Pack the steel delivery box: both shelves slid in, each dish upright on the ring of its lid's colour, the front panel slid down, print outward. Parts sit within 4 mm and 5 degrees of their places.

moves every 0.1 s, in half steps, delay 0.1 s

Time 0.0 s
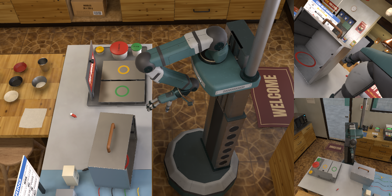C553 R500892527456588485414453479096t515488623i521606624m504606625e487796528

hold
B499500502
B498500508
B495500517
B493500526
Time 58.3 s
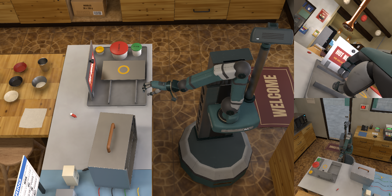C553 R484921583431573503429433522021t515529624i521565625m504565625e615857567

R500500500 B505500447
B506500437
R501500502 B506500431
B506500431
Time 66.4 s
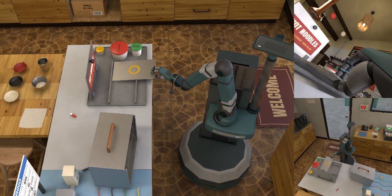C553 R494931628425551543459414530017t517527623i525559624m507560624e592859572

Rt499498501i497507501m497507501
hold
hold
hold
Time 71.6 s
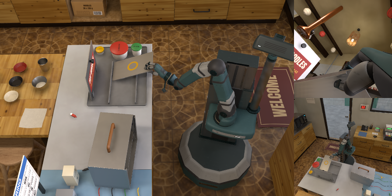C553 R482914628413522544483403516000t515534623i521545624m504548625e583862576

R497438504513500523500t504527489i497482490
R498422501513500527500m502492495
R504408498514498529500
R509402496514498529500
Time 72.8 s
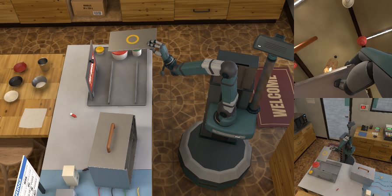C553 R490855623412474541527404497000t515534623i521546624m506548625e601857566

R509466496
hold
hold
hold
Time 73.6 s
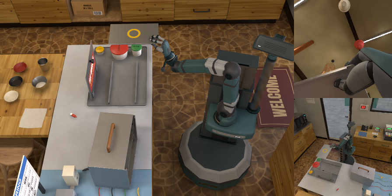C553 R492849622413471539530405495000t515534623i521546624m504548624e603857568

R500498500 B463498545
B454498555
R500498500 B446497563
B440496570
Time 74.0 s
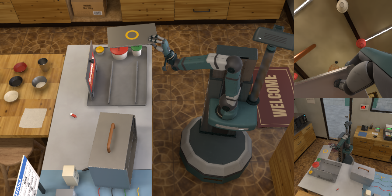C553 R491849622408471527530405500000t515534623i521546624m504548624e608857585

R499498498501498502500 B436495575
R499500498 B434495576
B434495576
B435495574
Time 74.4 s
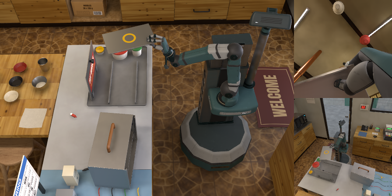C553 R488849621404471505529405507000t515534623i521546624m504548624e611857612

B439496569
B444496562
B451497555
B460498545
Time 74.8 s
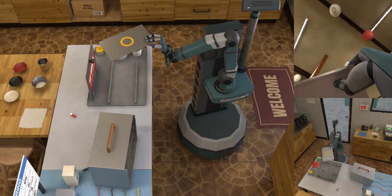C553 R486849620405471485527405513000t515534623i521546624m504548624e608857635

R501498497 B471498532
B482499521
R500498500
hold
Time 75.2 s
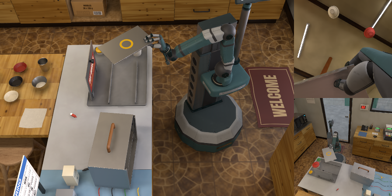C553 R485849620407471477526405515000t515534623i521546624m504548624e606857643

hold
R501498502499500503500
Rt506527489i497480489
hold
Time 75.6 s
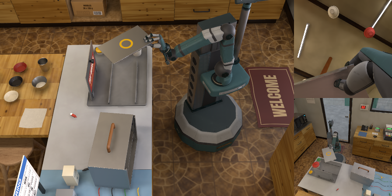C553 R485849620407471477526405515000t515534623i521546624m504548624e606857643

hold
hold
R509502473501494502500
R519504442500486500500
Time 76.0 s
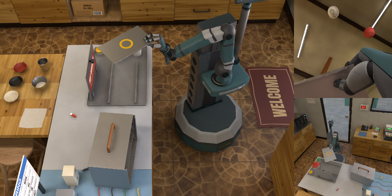C553 R485849619407471477526405515000t515534623i521546624m504548624e606857643

R526506419500480500500
R530508406502478499500
R532510399502478499500
R534510395502476499500
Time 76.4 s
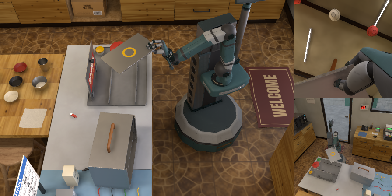C553 R491851602411473464522404518000t515534623i521546624m504548624e608857643

R534510395502476499500
R534510395502476499500
R534510395502476499500
R534510395503478501500
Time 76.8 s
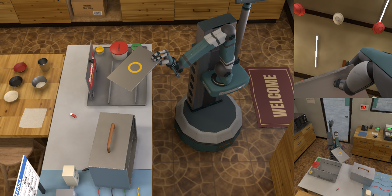C553 R498853580418475449516403520000t515534623i521546624m504548624e606857641

R535510392503478501500
R535512392502478499500
R533512393502478499500
R533512393503478501500
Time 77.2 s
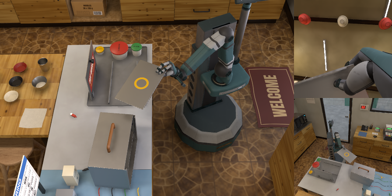C553 R505856558426478436512403520000t516534623i521546624m504548624e601858636

R531516392503480501500
R529518393503480501500
R525520395503482501500
R524524396503484501500
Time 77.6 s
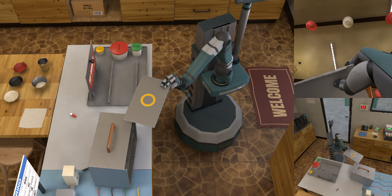C553 R510860536435480427508402520000t516534623i521546624m504548624e595861627

R517530397503484501500
R511534397502486499500
R505540398503488501500
R497546402503490501500
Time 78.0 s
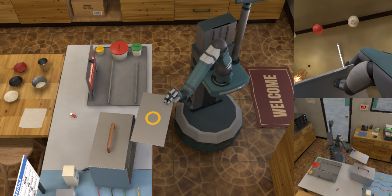C553 R513867514443483420504402518000t516534623i521546624m504547624e588866614

R490552405503492501500
R486552414503494501500
R486546429
R488534451500496500500
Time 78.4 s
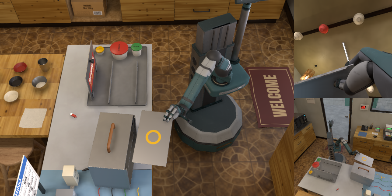C553 R511878495446485417503401515000t516534623i521545624m504547624e581876600

R492518475
hold
hold
hold
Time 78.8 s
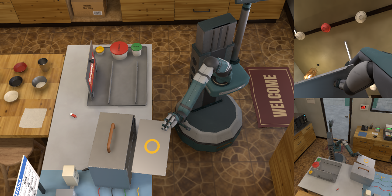C553 R509881490447486416502401515000t516534623i521546624m504547624e579879597

R487494502500502500500
R475490503
R469490506498502496500
R469492508497500495500
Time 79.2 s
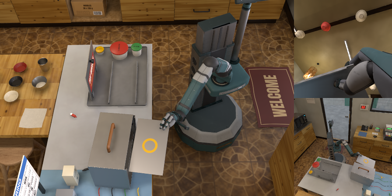C553 R505880491446488417500401514000t516534623i521546624m504547624e578879598

R468494511496498495500
R467494509495498494500
R467496509495496494500
R468496511493496494500
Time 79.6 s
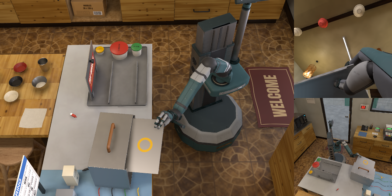C553 R498879492447489416495402516000t516534623i521546624m504547624e576881598

R468496511493496494500
R468498511494496492500
R472502511498498492500
R480508509503500492500
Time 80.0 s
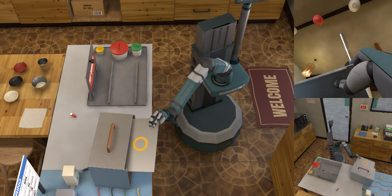C553 R492879494448490415488402519000t515534623i521546624m504547624e573882598

R487512506507500492500
R493518503512502492500t506526490m501491495
R495524503515504490500
R495526503519504489500
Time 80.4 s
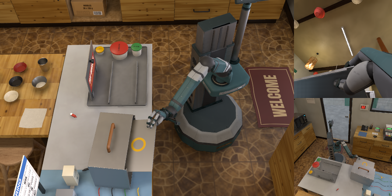C553 R490884495447501415482402511000t516534624i521545624m504547624e574880600

R494526501519504489500
R496522500515502490500
R496512502508502494500
hold
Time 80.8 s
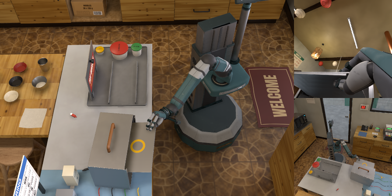C553 R489889495446513417475403501000t516533624i521544624m504546624e576878602

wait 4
R497498504
R497498504502502499500t505528488m501493495
R497500504
hold
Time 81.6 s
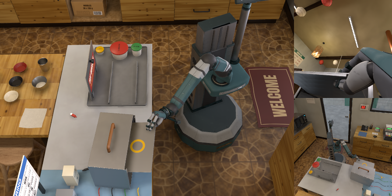C553 R489889495446514417475403500000t516533624i521544624m507546624e576878602

R501498502499500498500
R498498501
R484500503500502500500
R469504504503506501500
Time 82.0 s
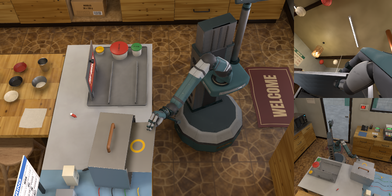C553 R488889495446514417475403500000t516533624i521544624m507546624e575878602

R462504505504506498500
R461504505504506498500
R461502505502506499500
R459504506502506499500
